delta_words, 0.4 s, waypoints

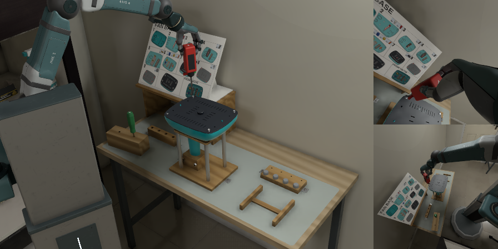R -41 710 1614, 2 100 -2, 78 0 63, 31, tips 35 26 123, 19 74 125, 3 69 125. Base. Camera 1194, -4 54 84, 100 7 0

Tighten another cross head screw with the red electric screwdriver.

R up 6 tipaway 0 close 15t494527491i501480495m501492497
